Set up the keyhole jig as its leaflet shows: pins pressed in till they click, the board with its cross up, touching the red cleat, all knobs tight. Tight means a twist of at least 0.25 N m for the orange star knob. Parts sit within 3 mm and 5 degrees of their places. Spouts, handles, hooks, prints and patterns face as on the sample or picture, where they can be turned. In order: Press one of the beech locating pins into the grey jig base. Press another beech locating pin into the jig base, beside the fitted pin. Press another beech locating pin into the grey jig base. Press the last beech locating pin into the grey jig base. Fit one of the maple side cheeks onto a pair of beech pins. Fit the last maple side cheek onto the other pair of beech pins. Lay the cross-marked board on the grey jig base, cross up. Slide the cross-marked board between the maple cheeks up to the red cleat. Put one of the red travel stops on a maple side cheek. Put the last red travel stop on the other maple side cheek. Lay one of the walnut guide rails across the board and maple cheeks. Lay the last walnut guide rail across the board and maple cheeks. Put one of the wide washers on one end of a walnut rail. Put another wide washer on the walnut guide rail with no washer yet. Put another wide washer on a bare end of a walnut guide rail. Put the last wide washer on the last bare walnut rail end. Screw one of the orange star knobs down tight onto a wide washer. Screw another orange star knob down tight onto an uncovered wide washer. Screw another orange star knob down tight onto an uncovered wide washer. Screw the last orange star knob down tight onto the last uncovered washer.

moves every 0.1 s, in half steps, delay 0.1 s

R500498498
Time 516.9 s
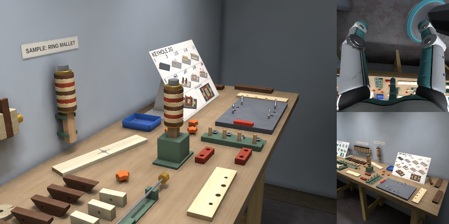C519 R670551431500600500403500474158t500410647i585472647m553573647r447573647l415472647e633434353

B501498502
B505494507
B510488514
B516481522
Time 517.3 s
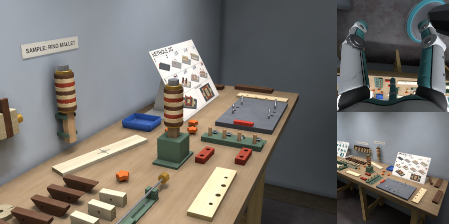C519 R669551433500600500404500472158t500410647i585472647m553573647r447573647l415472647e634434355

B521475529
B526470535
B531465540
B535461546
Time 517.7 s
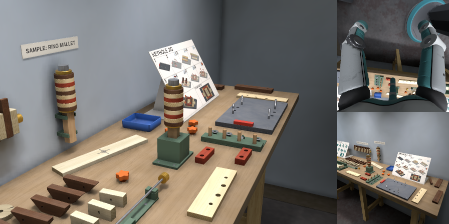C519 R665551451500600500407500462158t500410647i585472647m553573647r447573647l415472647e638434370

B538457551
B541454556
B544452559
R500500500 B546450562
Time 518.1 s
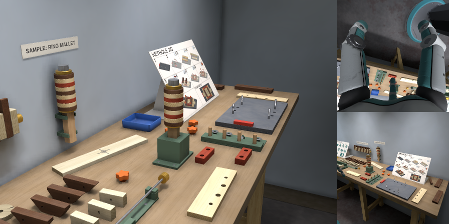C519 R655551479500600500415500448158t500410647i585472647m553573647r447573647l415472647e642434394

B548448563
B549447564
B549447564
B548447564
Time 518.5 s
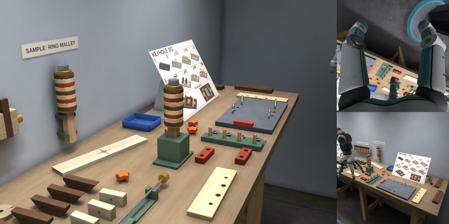C519 R637551509500600500426500432158t500410647i585472647m553573647r447573647l415472647e640434423

B547448562
B545451560
B542454557
B539456553
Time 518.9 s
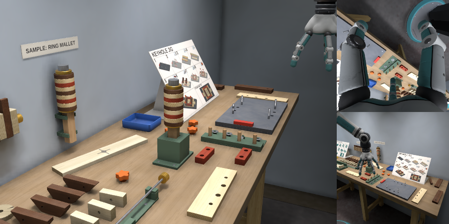C519 R616552533500600500440500420158t500410647i585472647m553573647r447573647l415472647e634434449

B536460548
B532464543
B527469537
B522474531
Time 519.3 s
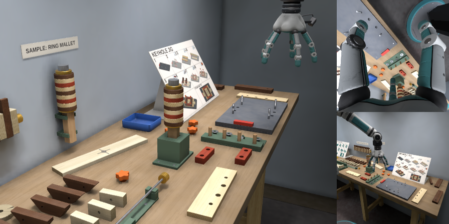C519 R597552548500600500451500413158t500410647i585472647m553573647r447573647l415472647e627434467

B517480524
B512485517
B507491510
hold
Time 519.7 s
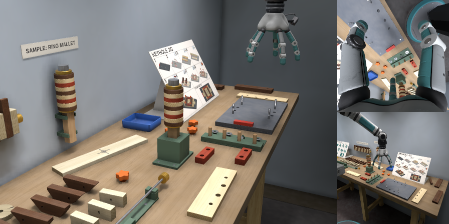C519 R589551553500600500455500410158t500410647i585472647m553573647r447573647l415472647e623434474

hold
hold
hold
hold
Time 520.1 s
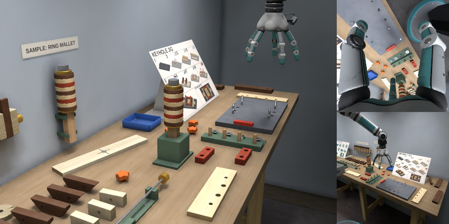C519 R589551553500600500455500410158t500410647i585472647m553573647r447573647l415472647e623434474

R497508487500504500500t500503500i497501500m498498500r502498500l503501500
R491520472500508500500t500506500i494502500m496495500r504495500l506502500
R480538449500514500500t500509500i492503500m495493500r505493500l508503500
R472554429500522500500t500510500i491503500m494492500r506492500l509503500
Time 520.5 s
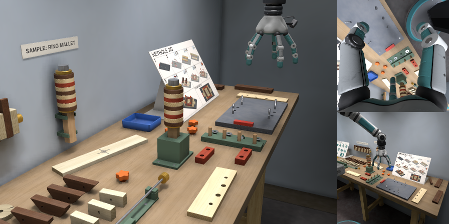C519 R587556548500600500450500413151t500417647i579474647m549567647r451567647l421474647e622434473

R467568414500526500500t500509500i490503500m494492500r506492500l510503500
R464574407500528500500t500507500i490503500m494491500r506491500l510503500
R463576403500530500500t500505500i490503500m494491500r506491500l510503500
R463576403500530502500t500505500i490503500m494491500r506491500l510503500
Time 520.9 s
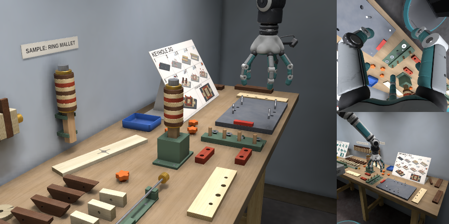C519 R580570531501600500435501424129t500426647i568478647m542558647r458558647l432478647e619434471

R462574405500528502500t500506500i490504500m494491500r506491500l510504500
R463572409500528502500t500507500i490504500m494491500r507491500l510504500
R471564423500524502500t500508500i489504500m493491500r507491500l511504500
R479552441500518500500t500509500i489503500m493491500r507491500l511503500
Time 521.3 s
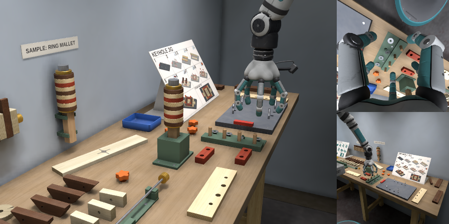C519 R571587509500600500420500440103t500435647i555483647m534546647r467546647l445483647e608437472

R489536465500512500500t500509500i489503500m493491500r507491500l511503500
R495522485t500509500i489503500m493491500r507491500l511503500
R501512496t500509500i489504500m493490500r507490500l511504500
R502506500t500509500i489504500m493490500r507490500l511504500
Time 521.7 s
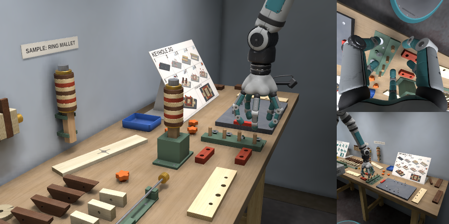C519 R569593504501600500417501445078t500447647i542486647m526535647r475535647l458486647e603440473

Rt500510500i489504500m493490500r507490500l511504500
Rt500510499i489504499m493491499r507491499l511504499
Rt500511499i488504499m493491499r507491499l512504499
Rt500511500i488503500m493491500r507491500l512503500
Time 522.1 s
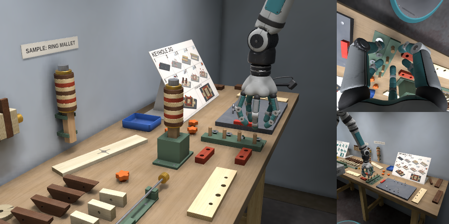C519 R569594504501600500417501445051t500460646i528491647m517524647r483524647l472491647e602440474

Rt500511500i495501500m497496500r503496500l505501500
Rt500511500i495501500m497496500r503496500l505501500
Rt500511500i497501500m498497500l503501500
R504498499t500501500i496501499m498497499r502497499l504501499
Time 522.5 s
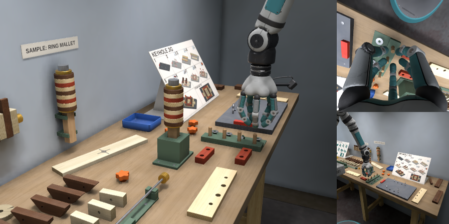C519 R569594504501600500417501445032t500474647i521493647m513518647r487518647l479493647e603440474

Rt500506497i488504495m493490495r507490495l511504495
Rt500503500i499500500m500499500r500499500l500501500
Rt500502499i498501499m499498499r501498499l502501499
Rt500507497i492503495m495493495r505493495l508503495
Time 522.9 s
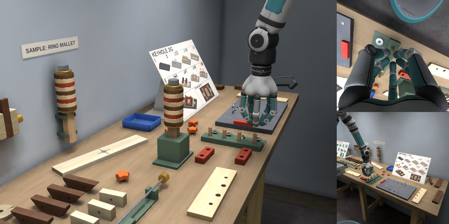C519 R569594504501600500417501445022t500478646i516495645m510514645r490514645l484495645e603440474

R502506500t500501500i504499501m502503501r498503501l497499501
R500520500i501500500m500500501r500500501l500500501
R500536500t500504498i495502497m497495497r503495497l506502497
R500548502500500502500t500498501i504499502m503504502r497504502l496498502
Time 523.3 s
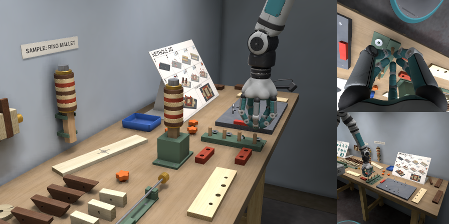C519 R569598504501600500417501445017t500480645i514496643m509512644r492512644l486496644e600442476

R502544500t500499502i506498503
R502528500
R502512498
hold
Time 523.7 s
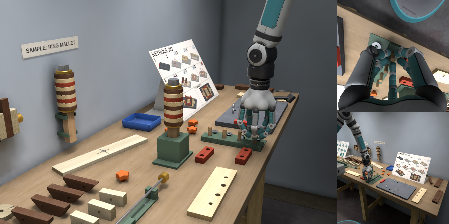C519 R569605504500600500417500445026t500479647i519494646m512517646r488517646l481494646e595447481

hold
hold
R502500500t500504500i497501500m498498500r502498500l503501500
Rt500505500i496501500m497496500r503496500l504502500
R502500500t500505500i496501500l505502500
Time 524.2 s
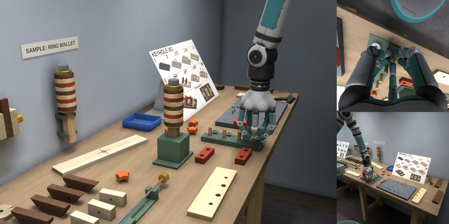C519 R569605504500600500417500445023t500481647i519494646m512516647r488516647l482494647e595447481

Rt500505500i496501500m497496500r503496500l505502500
Rt500505500i496501500m497496500r503496500l505502500
Rt500505500i495502500m497496500r503496500l505502500
Rt500506500i495502500m497496500r503496500l505502500
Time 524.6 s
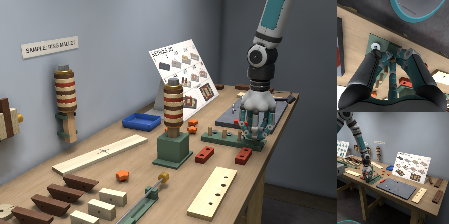C519 R569605504500600500417500445012t500488647i514495647m508511647r492512647l487496647e595447481

Rt500501500i495502500m499499500r500499500
R502494500t500500499l501500499
R502486500t500509495i490503494m493490493r507490493l511503493
R502466500t500516491i482505487m488483487r512483487l520506487
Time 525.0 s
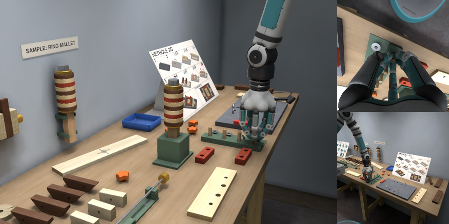C519 R569605504500600500417500445011t500488647i511497648m508511648r492511648l488497648e596446480

R504448501t500519488i477507482m485478482r516478482l526508482
R509434514l525508482
R518432532m485479483
R531442559t500517489
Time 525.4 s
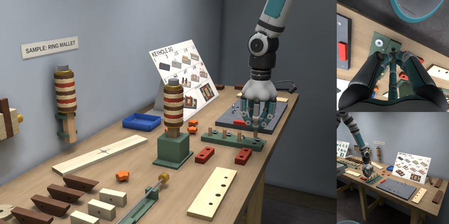C519 R570593506500600500417500445007t500491646i510497646m507510647r493510647l490497647e605439474

R543458582i478507484m484480483
R553474601
R557482610
R557488612500502498500
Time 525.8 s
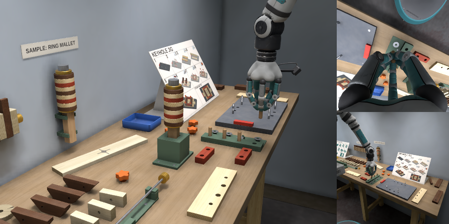C519 R579585525499600500417499445007t500491646i510497646m507510647r493510647l490497647e613439479

R557496612
R557506610
R558516608
R556526607
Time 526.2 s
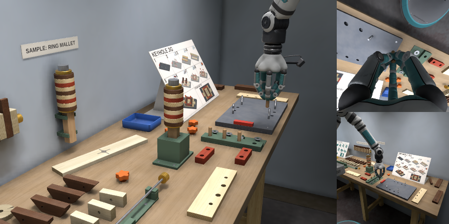C519 R590585546500600499416499445007t500491646i510497646m507510647r493510647l490497647e616442488

R556532607
R553534603
R548532594
R538530573
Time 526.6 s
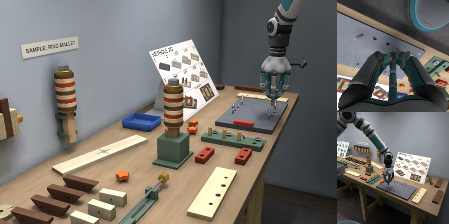C519 R603592572500600499416500445007t500491646i510497646m507510647r493510647l490497647e620456507

R527526550
R514518523
R507510506
R502504498
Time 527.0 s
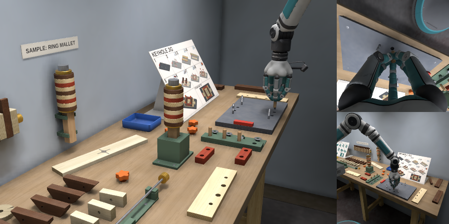C519 R607597581500600499416500445007t500491646i510497646m507510647r493510647l490497647e622462512

hold
hold
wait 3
R499496496
hold
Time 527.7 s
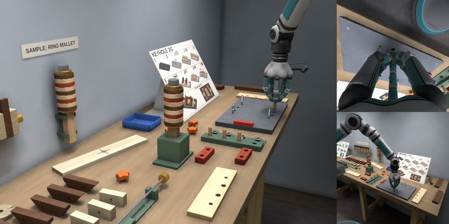C519 R607598581500600500416500445007t500491646i510497646m507510647r493510647l490497647e622462512

hold
R501498496
hold
hold
R502502498
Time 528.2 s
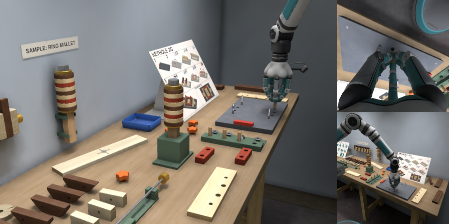C519 R607598581500600500416500445007t500491646i510497646m507510647r493510647l490497647e622462512

R502506498
R501508496
R501506496m483480483r515480483l524509483
R500504498
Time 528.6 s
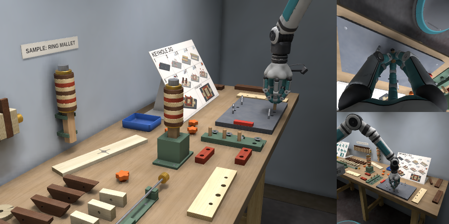C519 R607600581500600500416500445007t500491646i510497646m507510647r493510647l490497647e621463513

hold
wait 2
R502500498t500524483i469510473m478472471r521472472l533511471
R500506498t500528478i464511465m475468463r524467464l538513463
R500514498t500529478i463512464m475467462r524467463l538513462
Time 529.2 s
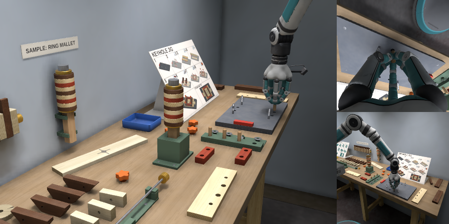C519 R607600581500600500416500445006t500491646i510497646m507510647r493510647l490497647e621463513

R500518500
R502522498
R501524496
R501524496
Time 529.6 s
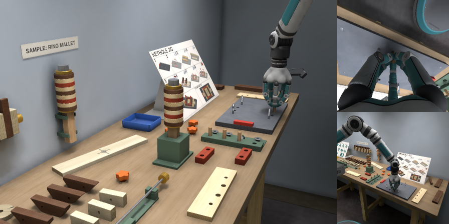C519 R607604581500600500416500445006t500492646i510498646m507509647r493510646l491498646e621466515

R501526496
R500516498
R501510496t500529477m476467463l538511463
R501504496
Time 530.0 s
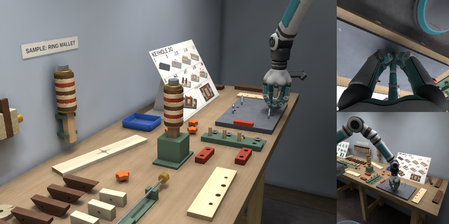C519 R607605582500600500416500445006t500492646i510498646m507509646r494510646l491498646e621467515

R501498496
hold
R501498496
hold
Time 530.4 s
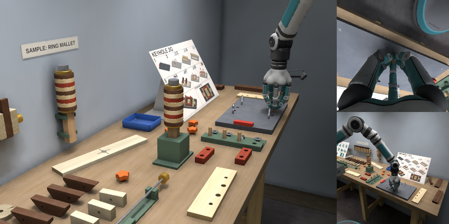C519 R607605581500600500416500445006t500491646i510497646m507509647r493510646l491498646e621466515

hold
R501496496
R501494496
hold
R500494498
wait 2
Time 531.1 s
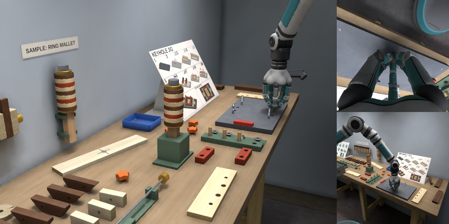C519 R607605581500600500416500445006t500491646i510497646m507509647r493510646l490497646e621466515

R500496498t500516489i479507484m486481484r514481484l522507484
R500498498t500499500i499500500m500499500r500499500l501500500
Ri501500500m500501500r499500500l499500500
hold
Rt500500499i500500499m500500499r500500499l500500499
R500498498i500500499m500500499r500500499l500500499
R501488496t500495499i504499499m502503499r498503499l496499499
R499476496t500490499i508497499m505507499r495507499l491497499
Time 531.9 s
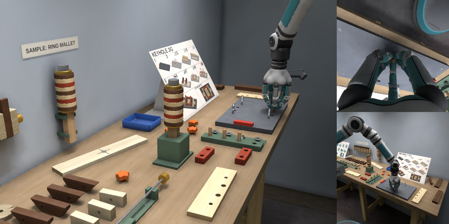C519 R607605581500600500416500445012t500488646i513496646m509512647r492512647l488497647e621466515

R495460487502502500500t500490500i508497500r495507500
R485448474502508500500t500495501i505498501m502503501r497504501l495498501
R468450449500516500500m500501501r499500501
R450460426498524500500
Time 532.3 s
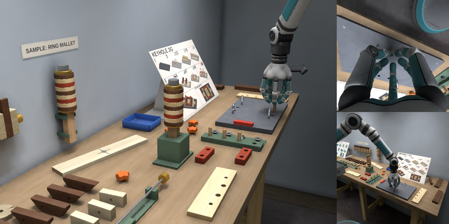C519 R606598579500600501415500448028t500479646i520494646m513517646r487518646l480494646e621460511

R437474408500530500500
R431484398500534500500
R430490394500534502500
R430490394498534502500
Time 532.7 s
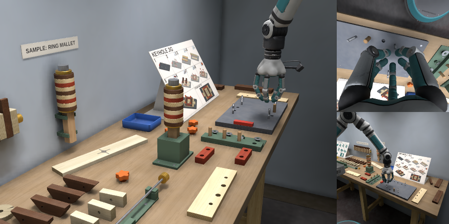C519 R591591558501600501405501470027t500479647i520494646m512517647r487517647l480494647e614449496

R430488394498536502500
R430490394500536500500
R429498396500534500500
R431508398498534502500
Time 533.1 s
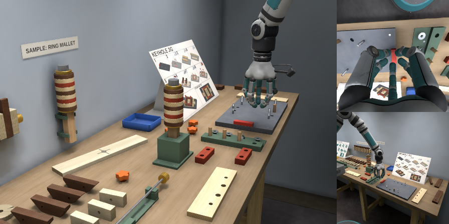C519 R578590538501600501400501492026t500479647i520494646m512517647r487517647l480494647e609444487

R432522403498534502500
R439536408500530502500
R452546427500524502500
R466548448498518502500
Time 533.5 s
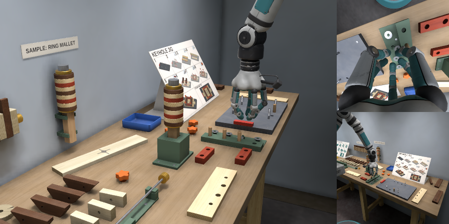C519 R562596515501600501402500518026t500479647i520494646m512517647r487517647l480494647e597445480

R481544472498512502500
R492534488
R499520496
R502510500
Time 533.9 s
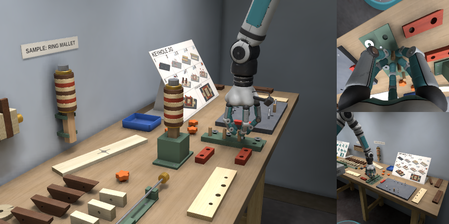C519 R558604509500600500403500525026t500479647i520494646m512517647r487517647l480494647e591450481

hold
hold
hold
hold
hold
